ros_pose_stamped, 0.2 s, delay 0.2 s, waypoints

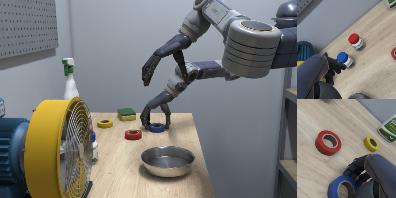R 553 -206 19, -1 0 -100, 100 0 -1, 61, tips 15 8 124, 21 84 125, 4 84 125, -13 77 122, -28 79 109. L 512 38 238, 0 0 -100, -100 0 0, 96, tips 15 12 123, 21 -106 124, 4 -106 125, -13 -107 122, -28 -104 102. Camera 511 935 396, 6 -97 -23, -100 -6 -1
right_pose: {position: {x: 0.5527, y: -0.2056, z: 0.0192}, orientation: {x: -0.709, y: -0.706, z: 0.003, w: 0.000}}
right_gripper: {position: 0.0613}
right_thumb: {thumb_x: 0.0145, thumb_y: 0.0077, thumb_z: 0.1244}
right_index: {index_x: 0.0214, index_y: 0.0837, index_z: 0.1253}
right_middle: {middle_x: 0.0041, middle_y: 0.0843, middle_z: 0.1254}
right_ring: {ring_x: -0.0126, ring_y: 0.0772, ring_z: 0.1215}
right_little: {little_x: -0.0279, little_y: 0.0792, little_z: 0.1094}
left_pose: {position: {x: 0.5122, y: 0.0381, z: 0.2376}, orientation: {x: 0.707, y: -0.707, z: -0.002, w: 0.000}}
left_gripper: {position: 0.0960}
left_thumb: {thumb_x: 0.0151, thumb_y: 0.0120, thumb_z: 0.1231}
left_index: {index_x: 0.0211, index_y: -0.1057, index_z: 0.1242}
left_middle: {middle_x: 0.0040, middle_y: -0.1062, middle_z: 0.1253}
left_ring: {ring_x: -0.0125, ring_y: -0.1069, ring_z: 0.1215}
left_little: {little_x: -0.0281, little_y: -0.1044, little_z: 0.1022}

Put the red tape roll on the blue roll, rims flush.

right_pose: {position: {x: 0.5742, y: -0.1832, z: 0.0542}, orientation: {x: -0.707, y: -0.707, z: 0.000, w: 0.001}}
right_gripper: {position: 0.0925}
right_thumb: {thumb_x: 0.0145, thumb_y: -0.0066, thumb_z: 0.1244}
right_index: {index_x: 0.0214, index_y: 0.1000, index_z: 0.1255}
right_middle: {middle_x: 0.0041, middle_y: 0.0995, middle_z: 0.1254}
right_ring: {ring_x: -0.0126, ring_y: 0.0992, ring_z: 0.1216}
right_little: {little_x: -0.0280, little_y: 0.0993, little_z: 0.1049}
left_pose: {position: {x: 0.5120, y: 0.0386, z: 0.2378}, orientation: {x: 0.707, y: -0.707, z: -0.001, w: 0.000}}
